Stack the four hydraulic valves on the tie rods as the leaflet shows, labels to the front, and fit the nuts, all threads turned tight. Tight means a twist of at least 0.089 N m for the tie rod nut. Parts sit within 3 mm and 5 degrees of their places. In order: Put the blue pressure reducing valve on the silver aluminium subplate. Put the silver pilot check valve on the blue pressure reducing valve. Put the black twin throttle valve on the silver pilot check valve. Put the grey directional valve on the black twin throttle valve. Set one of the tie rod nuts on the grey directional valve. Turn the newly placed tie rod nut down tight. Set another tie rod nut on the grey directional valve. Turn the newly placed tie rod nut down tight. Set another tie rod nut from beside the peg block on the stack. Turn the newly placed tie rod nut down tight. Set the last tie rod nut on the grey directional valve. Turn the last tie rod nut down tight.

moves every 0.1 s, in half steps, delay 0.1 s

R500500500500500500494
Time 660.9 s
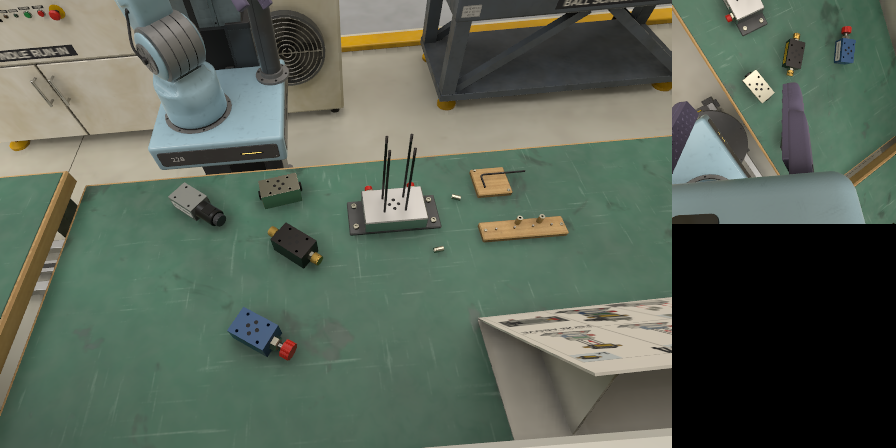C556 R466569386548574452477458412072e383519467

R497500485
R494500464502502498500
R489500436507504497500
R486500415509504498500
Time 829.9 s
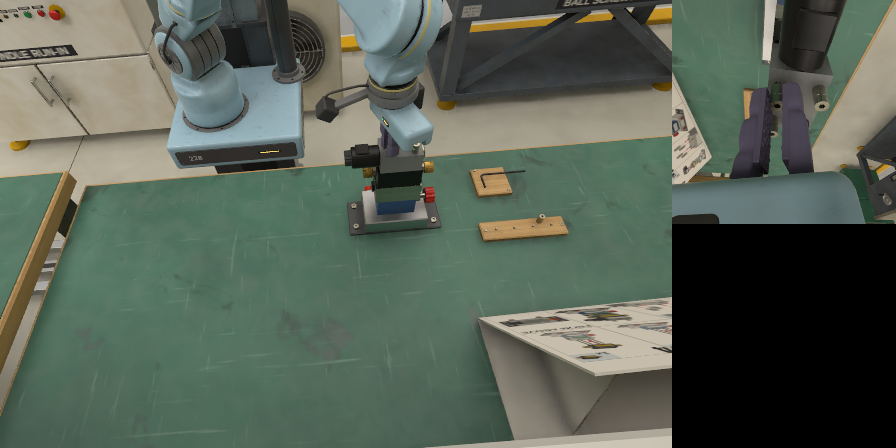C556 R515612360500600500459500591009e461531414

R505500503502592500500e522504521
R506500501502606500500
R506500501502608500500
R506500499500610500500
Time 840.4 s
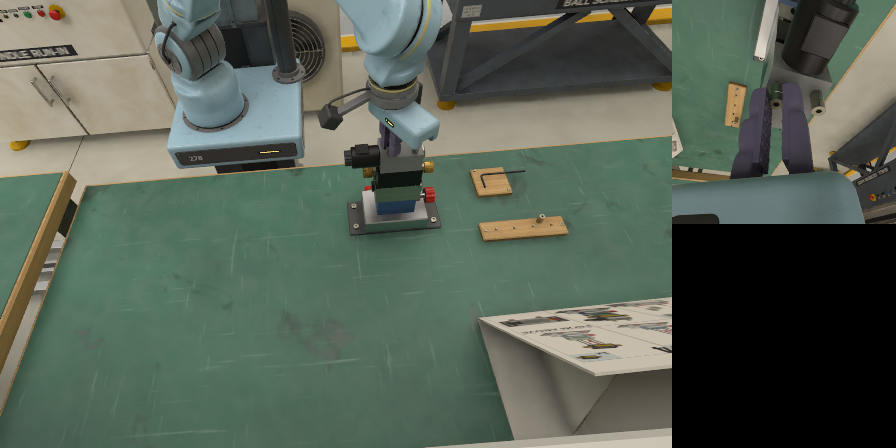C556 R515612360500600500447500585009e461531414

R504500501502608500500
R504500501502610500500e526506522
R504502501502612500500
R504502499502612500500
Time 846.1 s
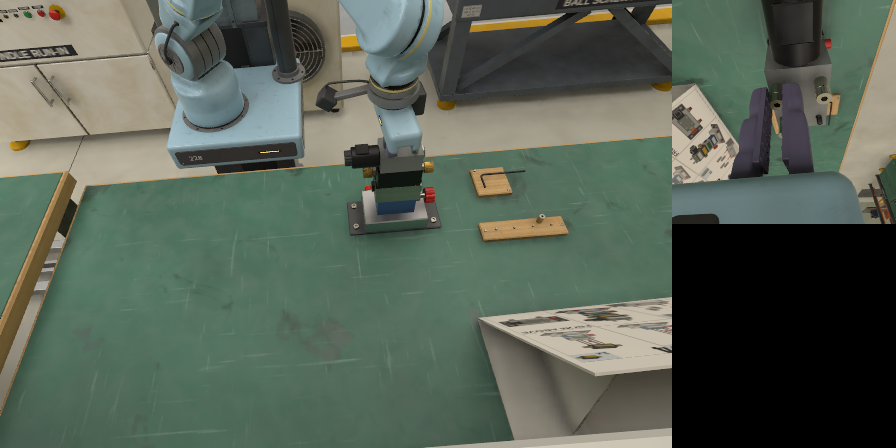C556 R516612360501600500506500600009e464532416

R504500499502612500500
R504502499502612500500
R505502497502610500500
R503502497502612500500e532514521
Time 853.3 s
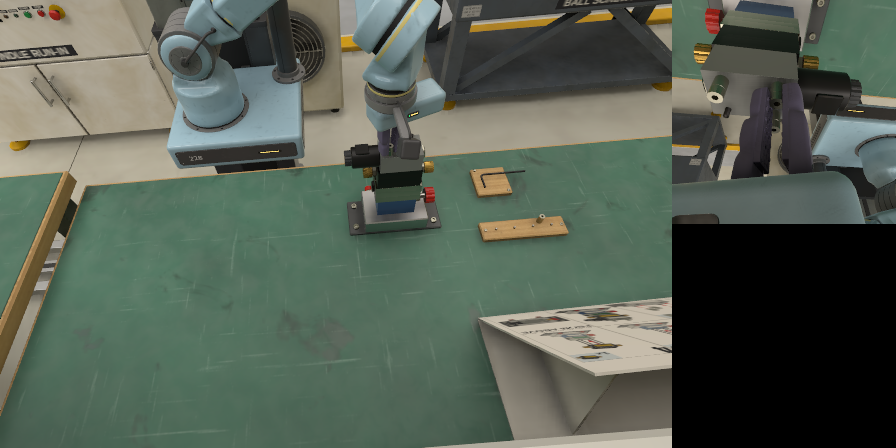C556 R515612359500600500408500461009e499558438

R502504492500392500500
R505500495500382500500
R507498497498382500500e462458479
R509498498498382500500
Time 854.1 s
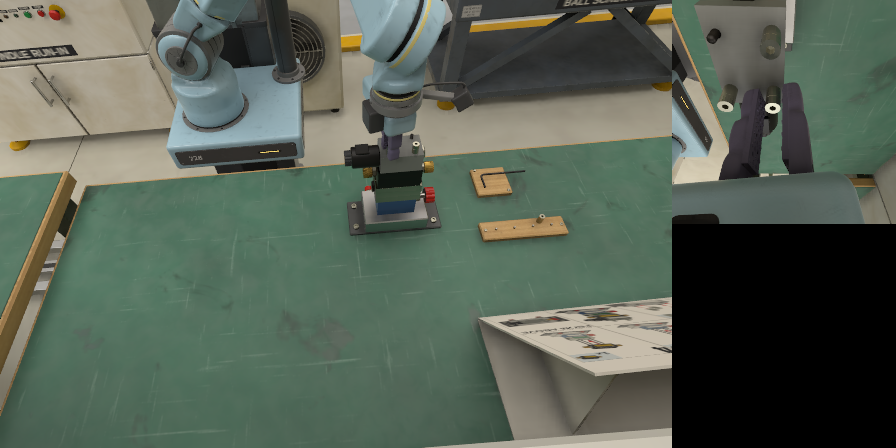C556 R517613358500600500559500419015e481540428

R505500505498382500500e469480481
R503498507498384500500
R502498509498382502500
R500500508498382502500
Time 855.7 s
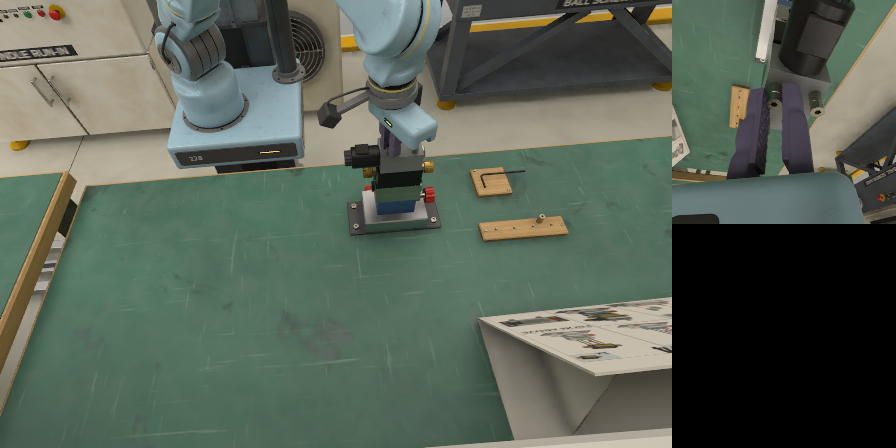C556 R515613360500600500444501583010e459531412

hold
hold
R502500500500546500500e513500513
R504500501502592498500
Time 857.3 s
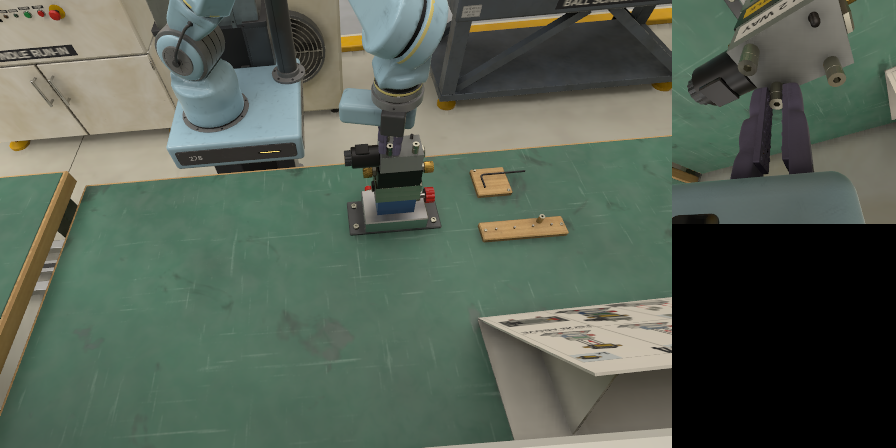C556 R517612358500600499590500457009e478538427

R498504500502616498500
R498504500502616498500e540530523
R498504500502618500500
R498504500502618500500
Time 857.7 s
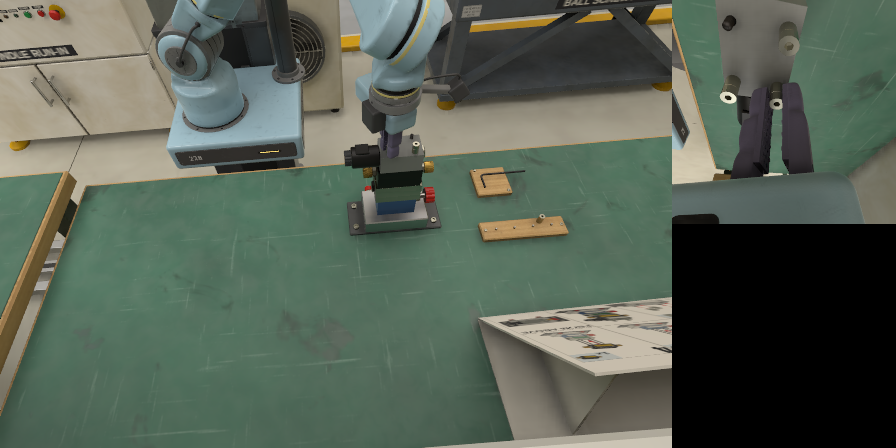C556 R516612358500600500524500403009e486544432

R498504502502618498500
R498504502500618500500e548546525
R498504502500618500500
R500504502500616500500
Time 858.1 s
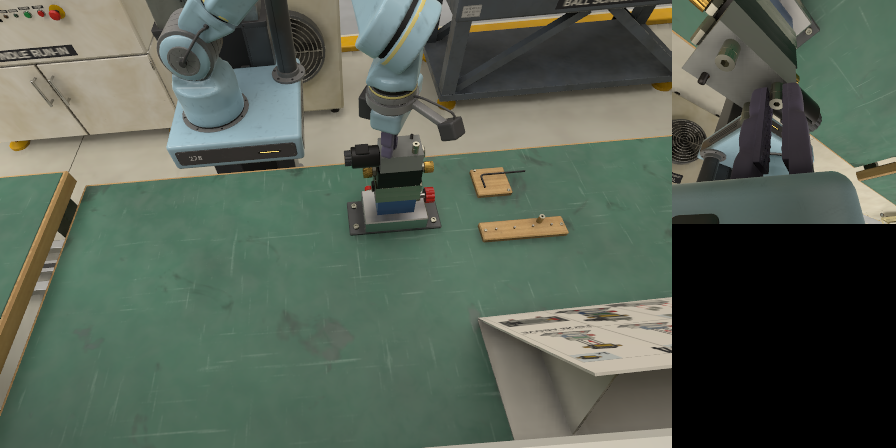C556 R515612358500600500430500429009e496553437

R498504502500590500500
R496504499500544500500
R497504495500486500510
R497504493500430500506
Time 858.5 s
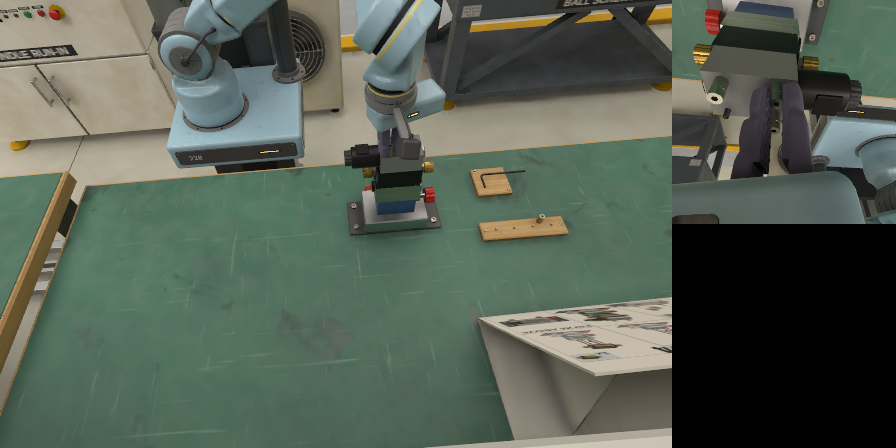C556 R515612359500600500408500461009e499557438

R502504492498398500500
R505500495498388500500
R507498495500390500500
R507498497500390500500e464466478
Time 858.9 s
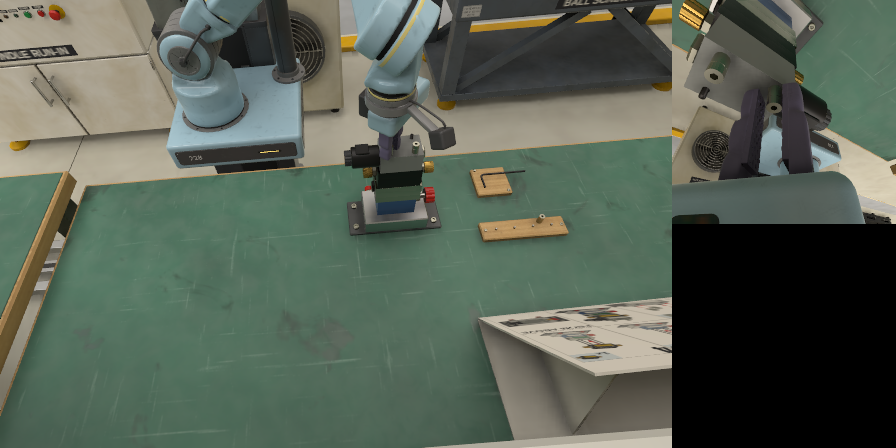C556 R516613357500600500469500405015e490548433

R506498499498390500500
R508500502498390500500
R506500501500390500500
R505498503500392500500
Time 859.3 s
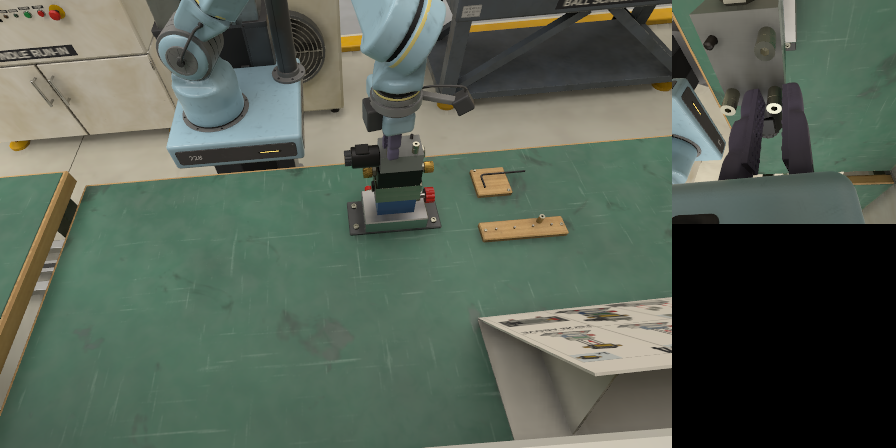C556 R517613357500600500542500409015e482541428

R507498506498392500500
R505498507498390500500e471482483
R503500507500390500500
R501500506500390500500
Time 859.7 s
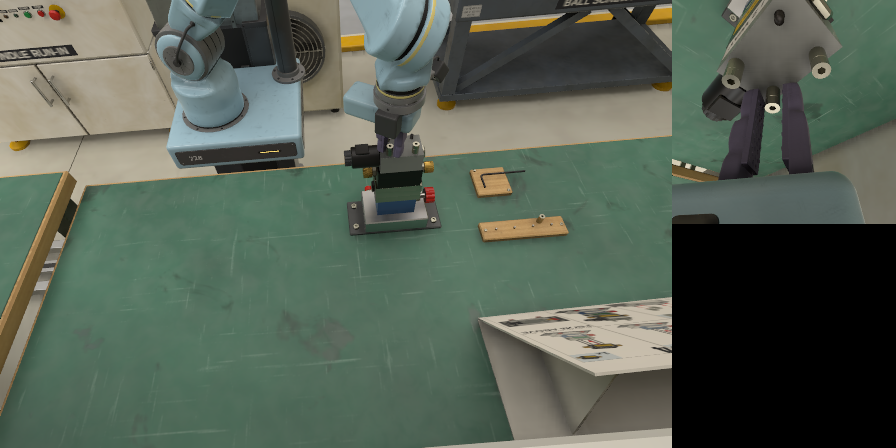C556 R518613359500600500595500469015e475537424

R499498506498392500500
R498498508498392500500
R498500508498390500500
R494502507498390502500e478490487
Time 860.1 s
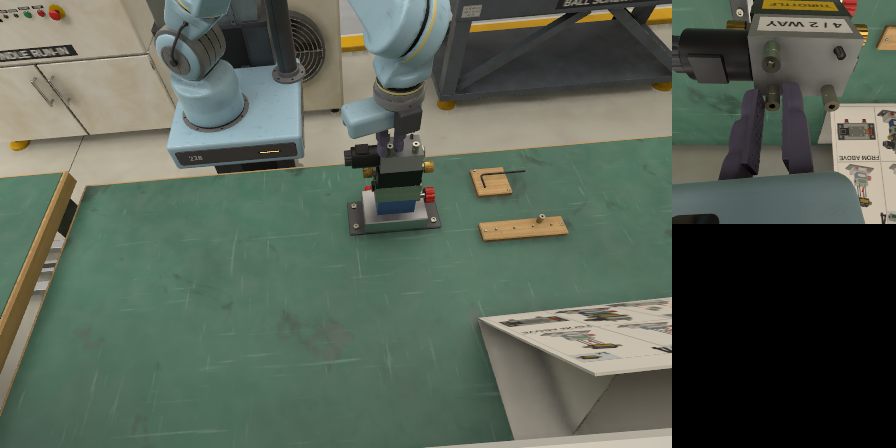C556 R518613360500600500586500551015e468534420

R495500505498390502500e480490489
R495498503500390500500
R492500500500390500500
R492500500498392500500
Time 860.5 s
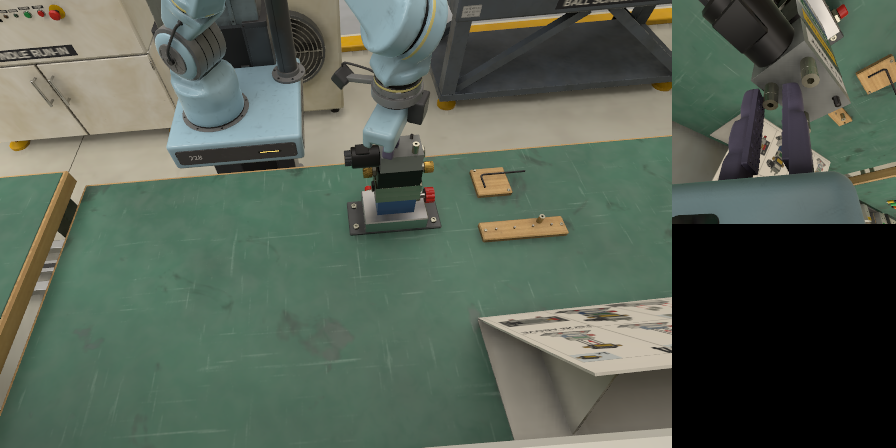C556 R516613361500600500519500598015e463532416

R496498499498418500485
R499500496500460500500
hold
R500502500
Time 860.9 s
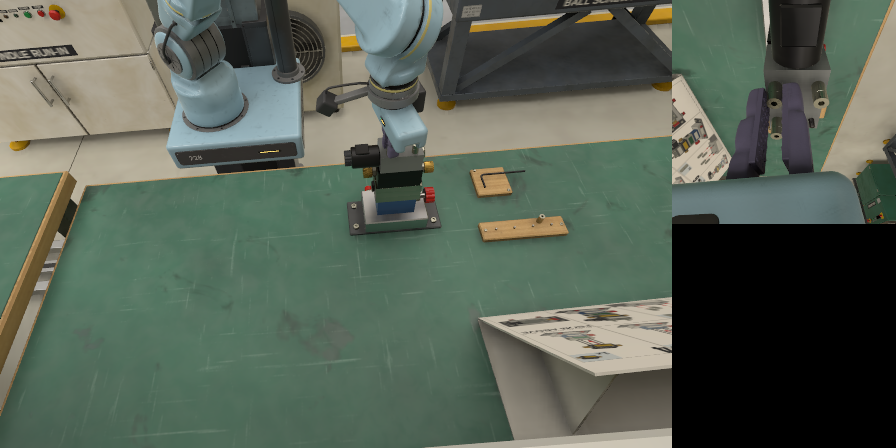C556 R516612360500600500471500596010e461531414

hold
hold
hold
hold
R502502502500542500500
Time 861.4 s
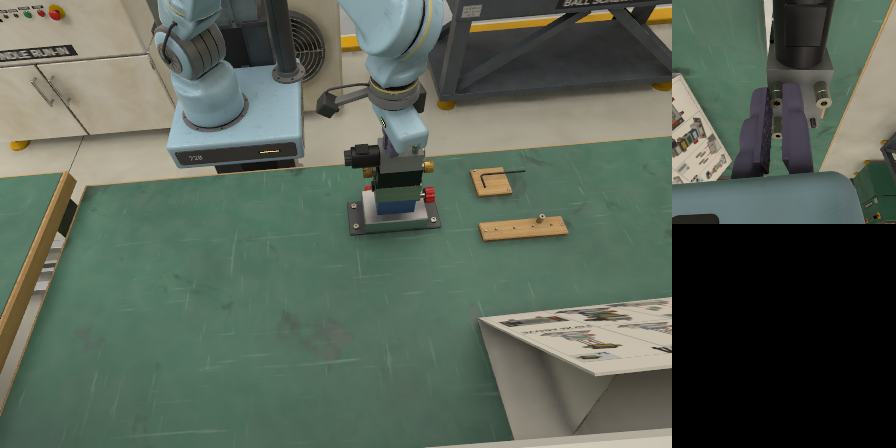C556 R516612360500600500471500596009e461531414

R504502501502584500500e520504519
R504502501502600500500
R504502501502600500500
R504502501502600500500
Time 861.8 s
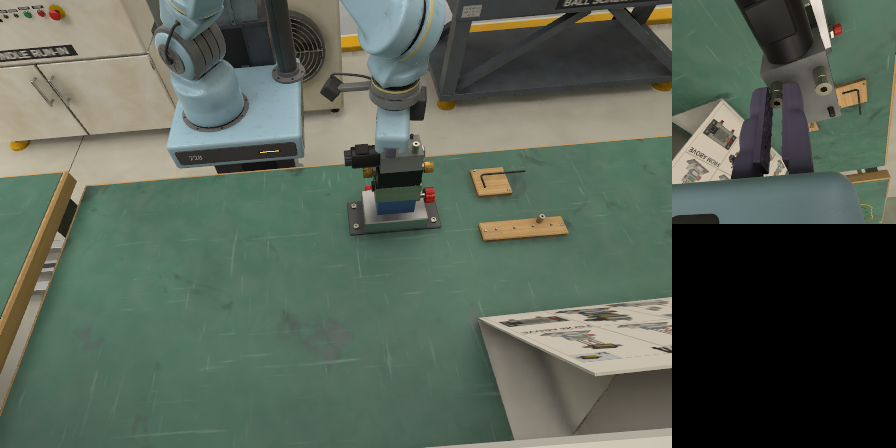C556 R516612360500600500538500592009e465532417

R502502500502602500500
R502502498502600500500e526510520
R502502498502600500500
R498502498502602500500
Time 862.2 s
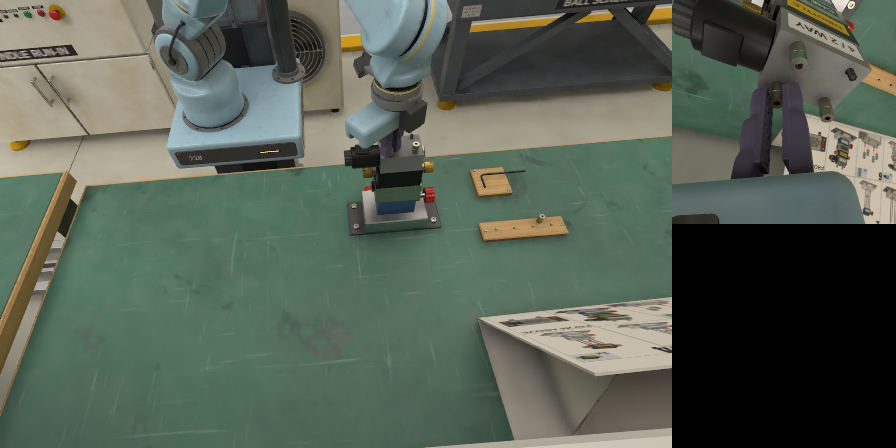C556 R517612359500600499587500549009e470534421

R492504498502602498500
R488504499502602498500
R483504504502598500500e523510526
R480504508503586503500
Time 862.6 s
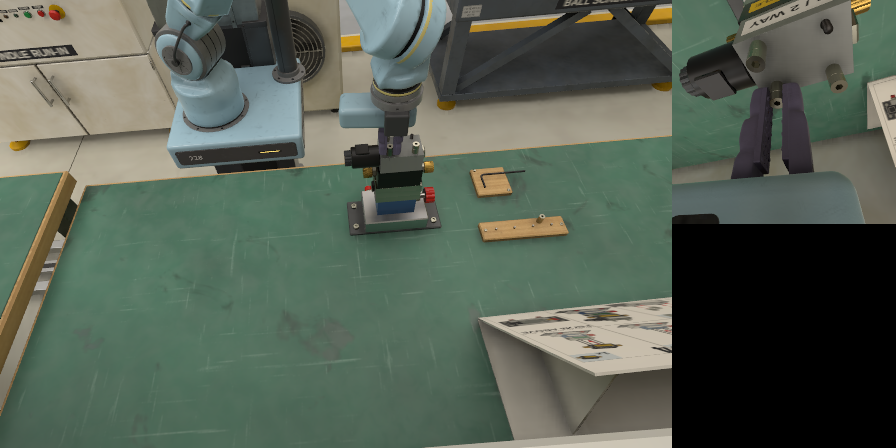C556 R517612358501600499597498476009e475536426

R477504513503570503500
R478504516505566503500
R480504518505564503500
R481504520505564503500
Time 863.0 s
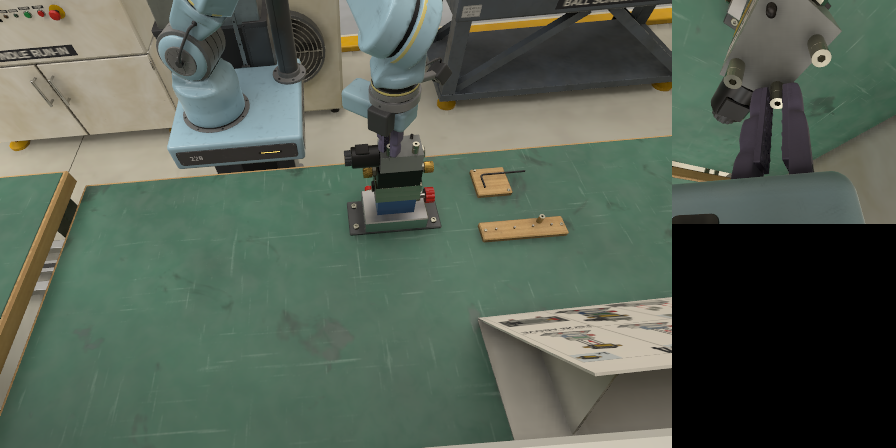C556 R516612358502600497568497426009e478538429

R483504523507566504500
R484504525507564504500e524516522
R486504526507564504500
R488504526508564502500
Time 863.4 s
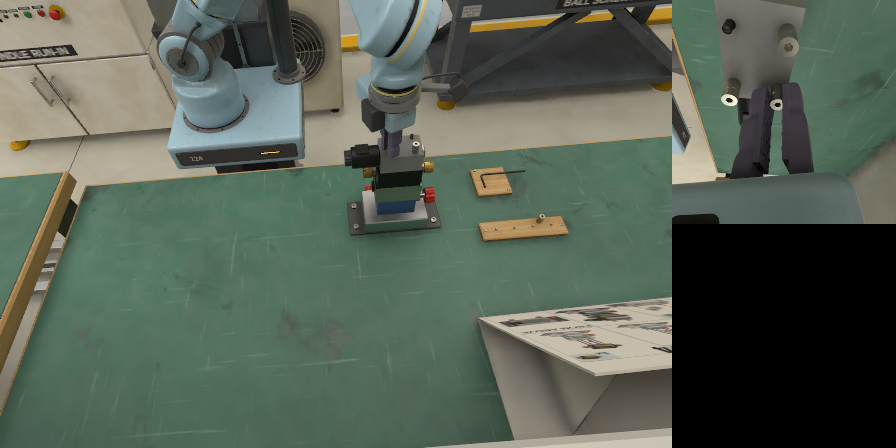C556 R516612358501600497533497405009e483541433

R490504528508564502500
R496504530508564502500
R499506531508564502500
R504506529506562501500
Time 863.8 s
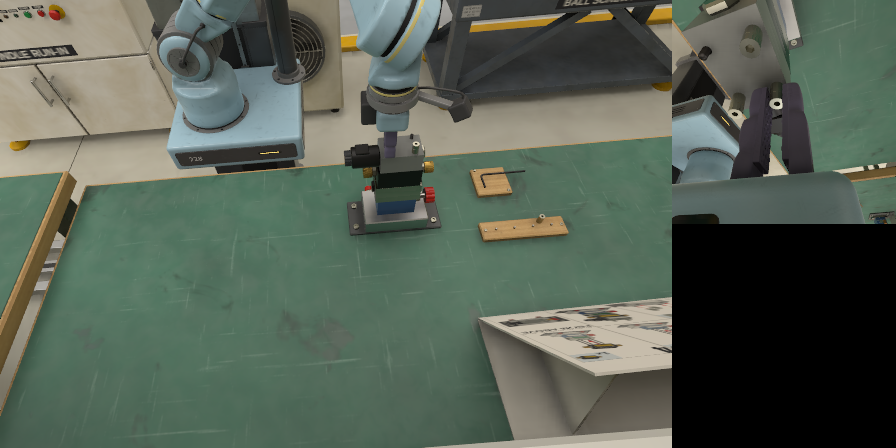C556 R515612358501600497479498402009e488545435

R508506528506560499500
R511506527506562499500e531530519
R515506526509562498500
R518506522507562497500
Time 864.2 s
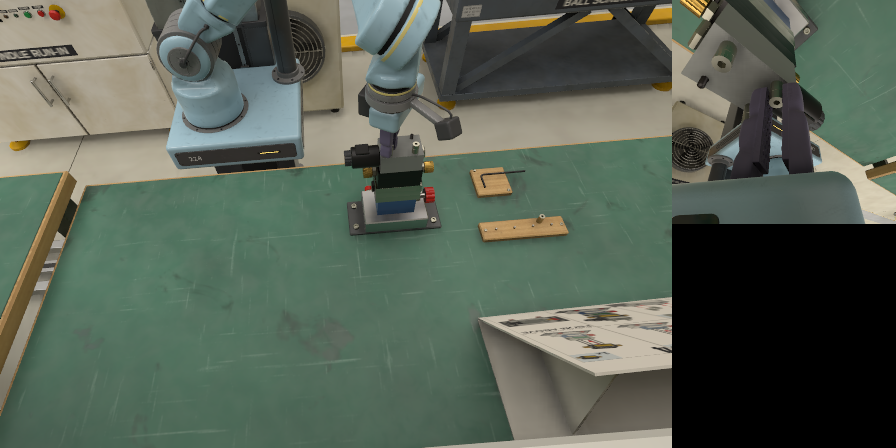C556 R515612358499600498442498419009e494551438

R520506521505562497500
R522506519505562497500
R523506517505556497500
R525506518503536497500
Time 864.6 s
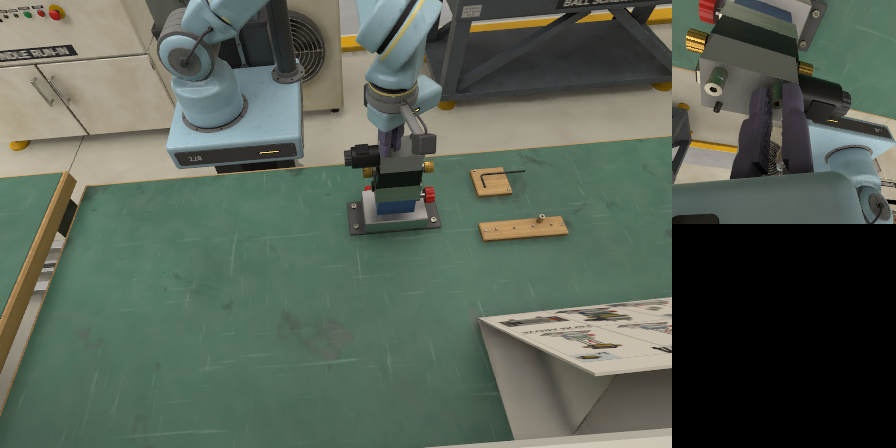C556 R515612359498600499409498458009e499558439

hold
hold
R514506511505498495510
R505502505505498495506
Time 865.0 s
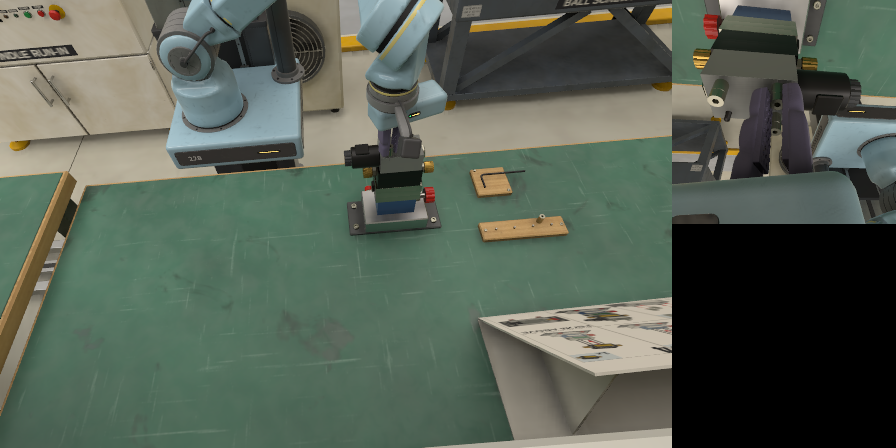C556 R515612359498600498407498463009e500558439

R500492502
R504480499501498496504
R533472497497492493500
R569476495495486487500
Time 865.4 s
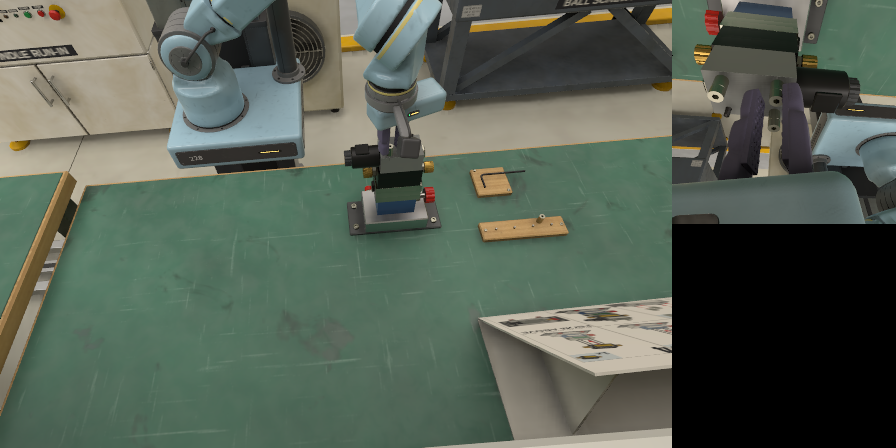C556 R515609358500600499408500461022e498557438

R607486497492478482500
R608502495487476483500
R601518489488476481500
R602532492487478483500
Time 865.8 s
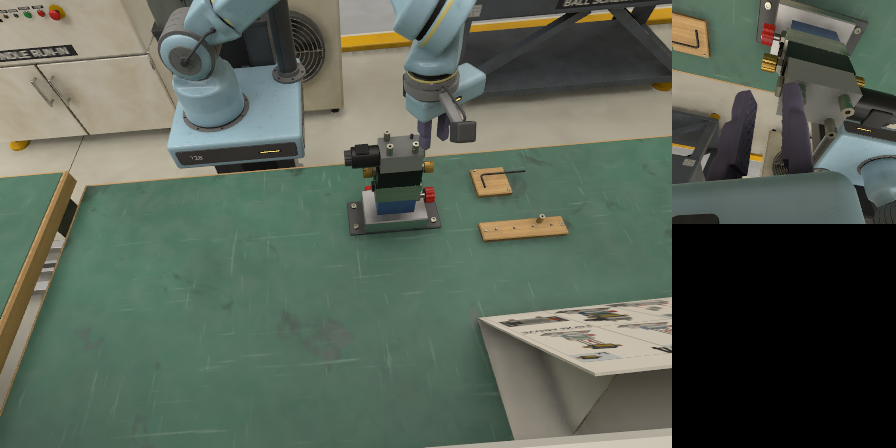C556 R535608357512599493415507448022e501561436

R598546493487478483500e529552496
R590552493485480484500
R586558492485480484500
R585560494485478484500
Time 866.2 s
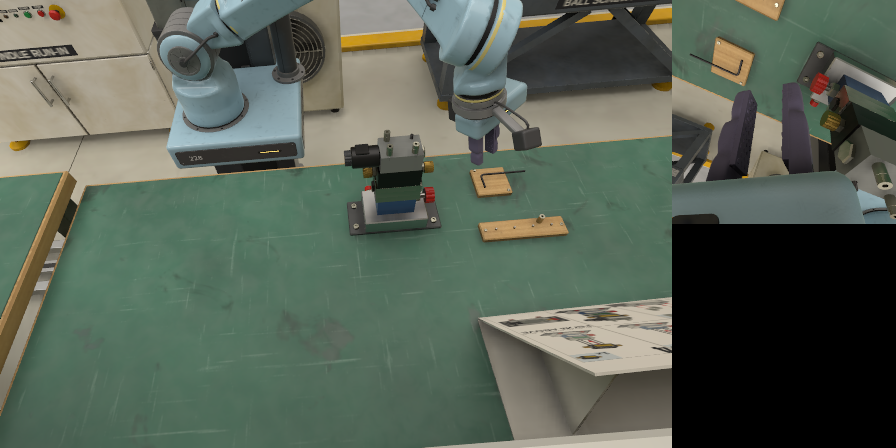C556 R555619355524596487425510434022e507572434

R585560494483478484500
R584560492483480486500
R584562492483480486500
R581562493483480486500
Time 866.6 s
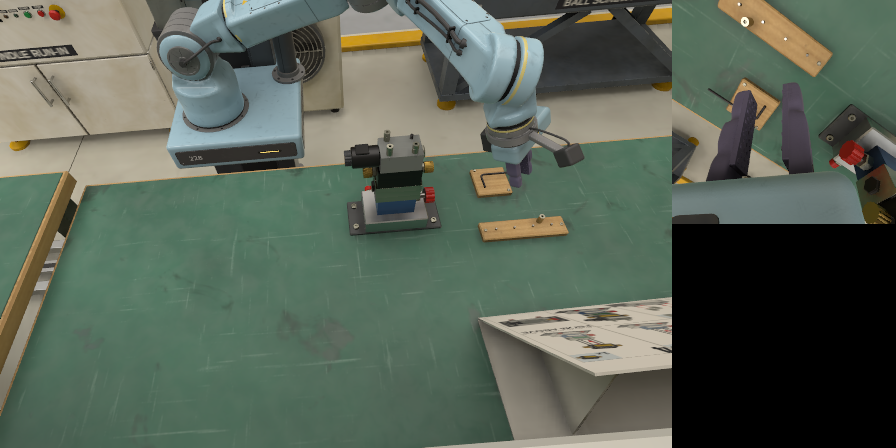C556 R574632354536591480437508422022e512584432

R571568495481480486500
R555572494480482487500e515558497
R531566497484486490500e513548505
R513554499488488491500e510532510
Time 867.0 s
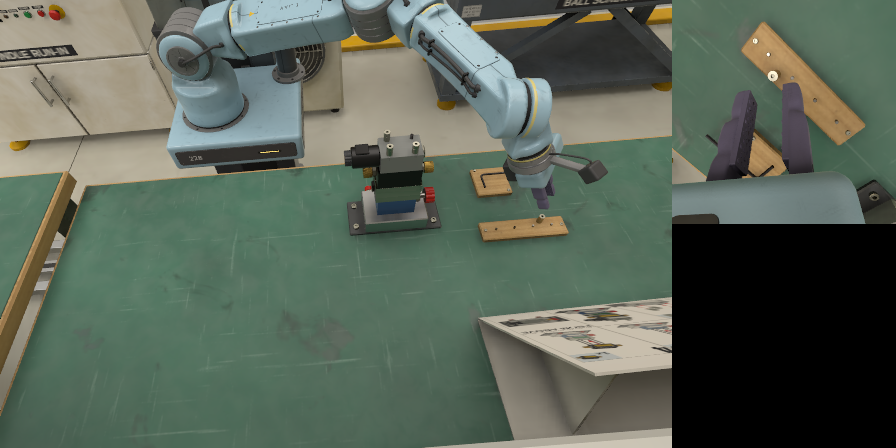C556 R587647353547584475449502414022e515596430

R502528498e505514505
R500510498e500502502
hold
hold
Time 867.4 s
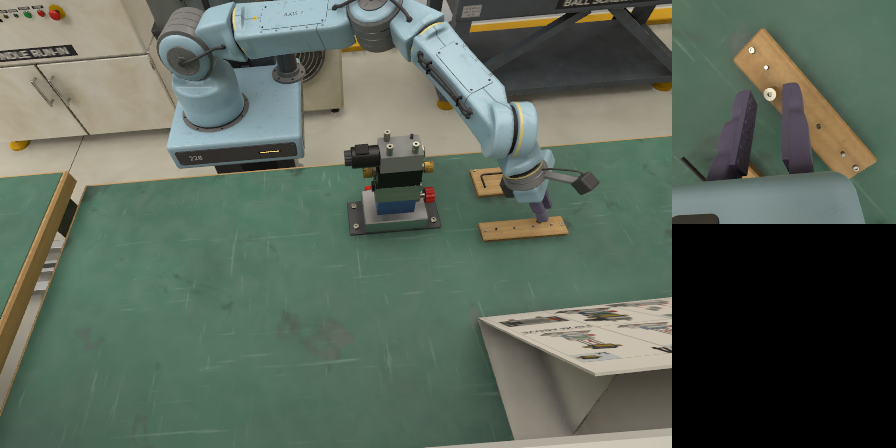C556 R588652352551582473453500412022e515598431

R505514503500500500497
R509526506
R508528508
R505520505
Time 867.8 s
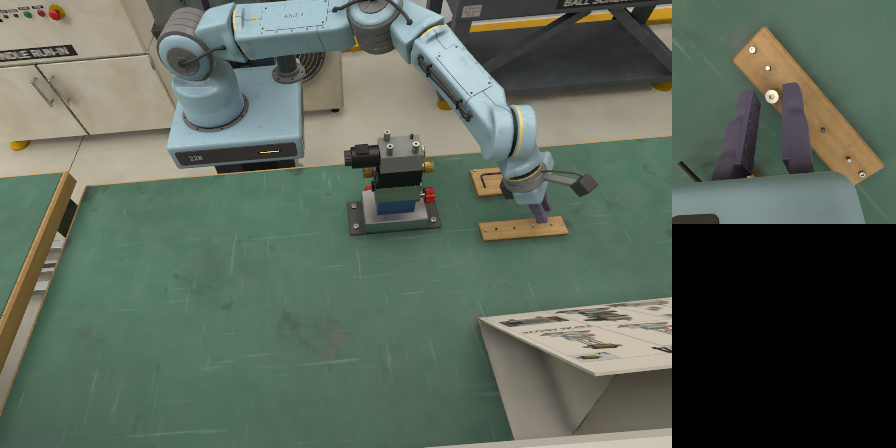C556 R589656353551582473453500412019e516600431

R503510503
R502504500
hold
R498500500500500500481
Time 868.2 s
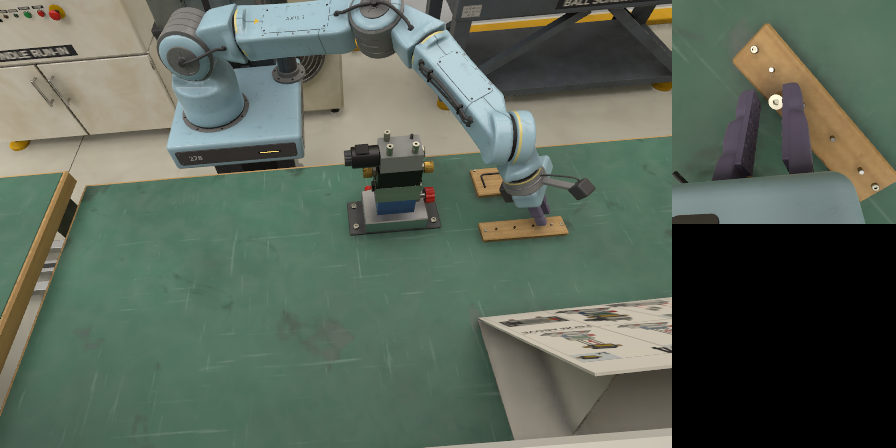C556 R590658354551582473453500412019e516601431

hold
hold
hold
hold
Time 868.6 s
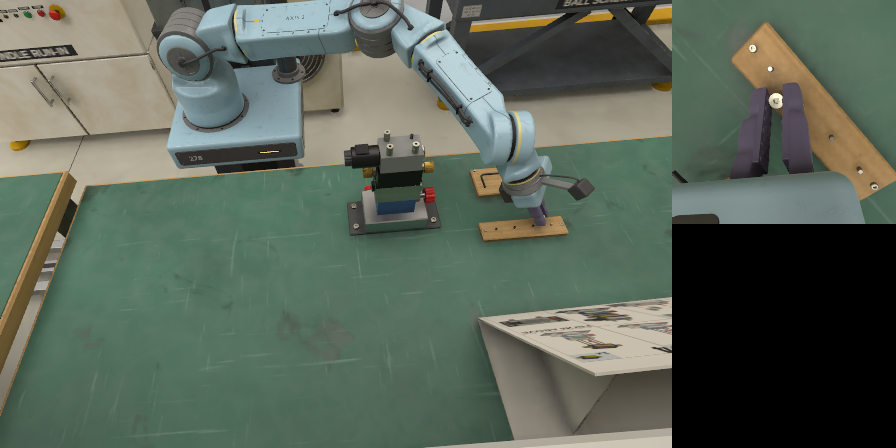C556 R590658354551582473453500412009e516601432

hold
hold
hold
R500478502
R493456503500498500500
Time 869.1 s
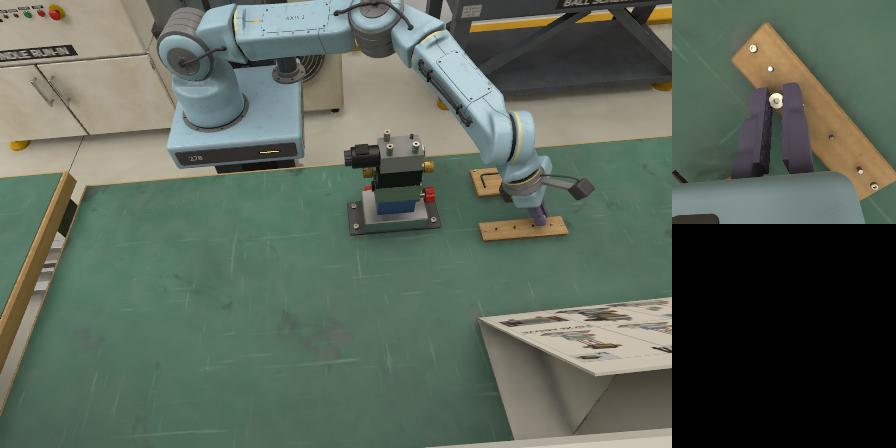C556 R590656354551582473453500412009e516600432

R476434505500494502500
R458426507500488502500e487434520
R440422511502482502500
R430428513502480502500
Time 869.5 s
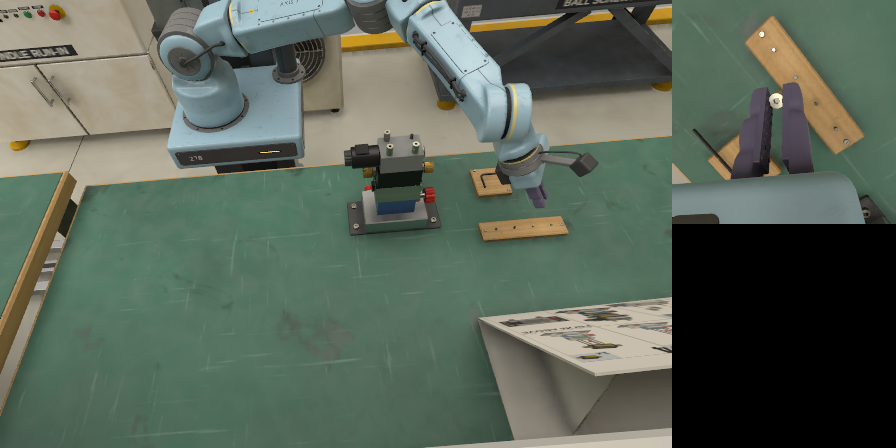C556 R581641355552582477461500408009e513586436

R427430515502480502500
R427430517502480502500
R427430515500480502500
R423430514500478502500e456420507
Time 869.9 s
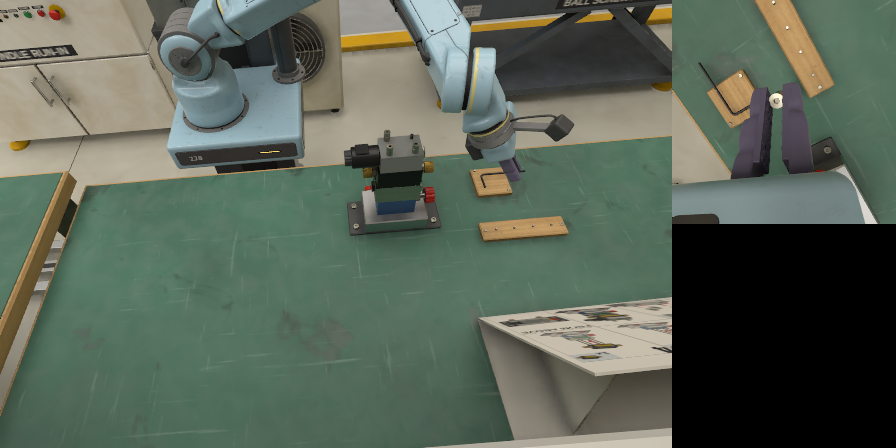C556 R565625359555583486475500403009e504566438

R421434515502478502500
R419442515502480500500
R417452517500480500500
R417464517500480500500
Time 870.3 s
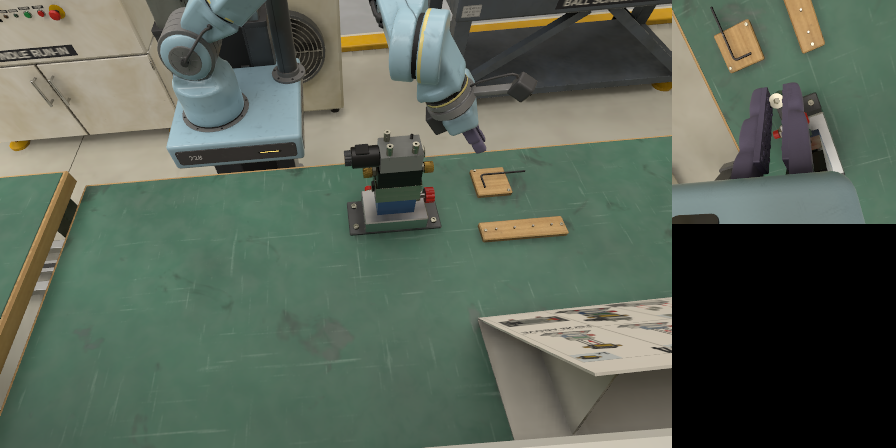C556 R547612362556583494490500400009e492549439

R418476517500482500500
R419484515500482498500e448452495
R430492513500484498500
R443496510500488500500
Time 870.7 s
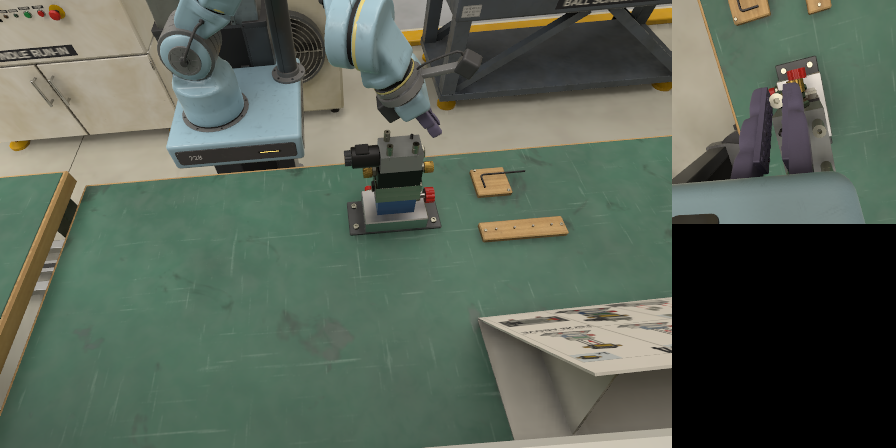C556 R531608366558582502504500400009e481538438

R468498505
R489500502
hold
hold
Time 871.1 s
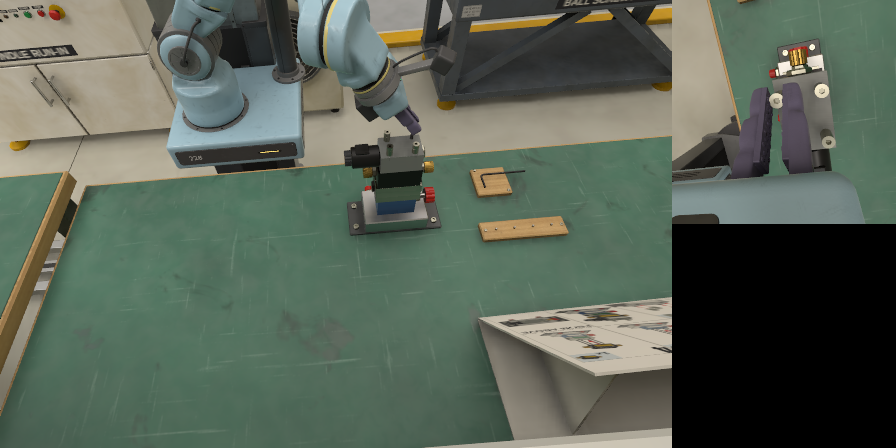C556 R527608366557582503506500400009e478536438

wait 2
R500506500
R500514500
R500516500
R500512500
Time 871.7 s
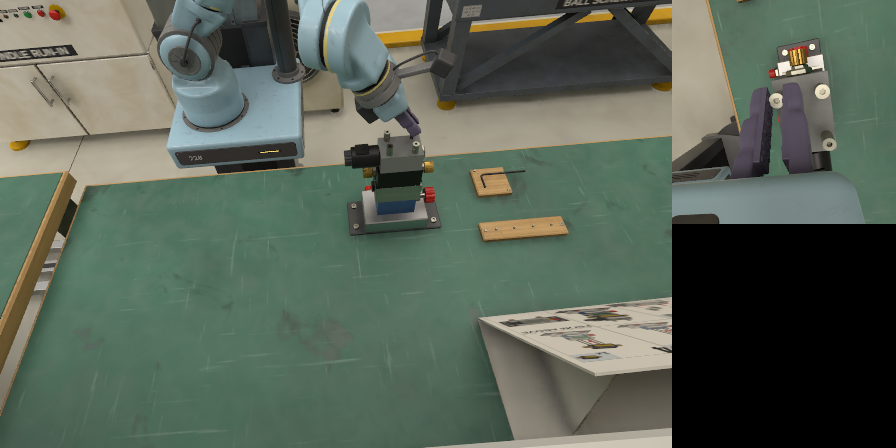C556 R527610366557582503506500400009e479536437

R500506500
hold
hold
R500504498500500500510
R501504496499494504506
